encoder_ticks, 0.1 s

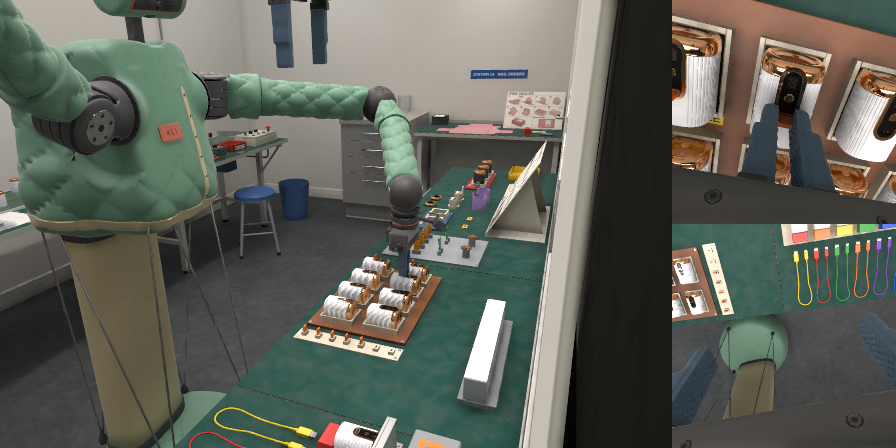R joints -19 131 31 105 129 -85 31, 676 -401 615, 0 0 -100, 0 -100 0, 110. L joints 84 37 -107 107 -101 72 -113, 712 103 77, 0 0 -100, -8 -100 0, 11. Torso joints 738. Camera 958 -1064 624, -33 89 -33, 94 34 -3
1833,3544,2396,3244,3513,1083,2406,110,3009,2472,831,3260,900,2862,761,11,738

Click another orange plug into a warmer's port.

1833,3544,2396,3244,3513,1083,2406,110,3006,2472,830,3260,897,2860,762,0,738
